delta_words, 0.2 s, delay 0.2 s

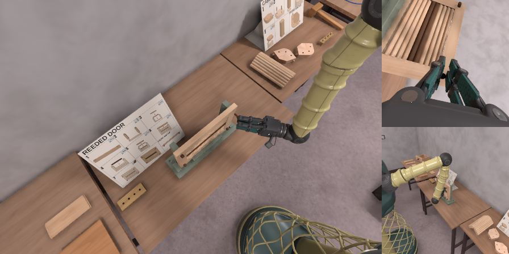R 197 709 316, -98 0 22, 0 -100 0, 12. Base. Camera 952, -3 92 39, 100 3 0

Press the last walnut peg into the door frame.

R left 6 away 9 cw 1 close 12
